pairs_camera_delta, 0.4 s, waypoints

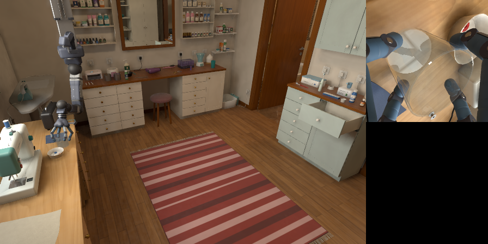R -874 125 1609, 4 100 -8, -66 -4 -75, 81, tips 0 -50 146, 47 0 146, 0 48 147, -50 0 147. Base. Camera 1036, 0 -88 -47

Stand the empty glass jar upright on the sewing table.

position x=+0 y=+2 z=+1 rotation rx=+0.0 ry=-0.1 rz=+0.0 grip=-14 thumb thumb_x=-1 thumb_y=+13 thumb_z=-3 index index_x=-21 index_y=+2 index_z=-5 middle middle_x=+0 middle_y=-22 middle_z=-5 ring ring_x=+23 ring_y=+0 ring_z=-5
